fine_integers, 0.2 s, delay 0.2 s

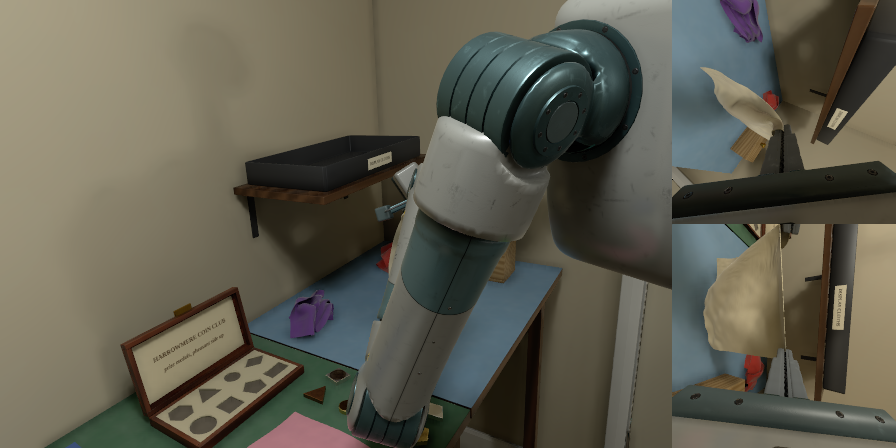R 643 -202 297, 73 52 -44, 45 10 89, 2. L 551 4 297, 82 -41 -41, 53 25 81, 2. Base. Camera -258 605 589, 85 -44 -30, -48 -87 -8
64311,-20228,29742,12677,19980,13727,186,55142,388,29706,14086,14377,4024,243,0,0,0

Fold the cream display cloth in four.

64354,-20400,29619,12716,19967,13716,0,55126,436,29614,14096,14388,4036,538,10,1,3
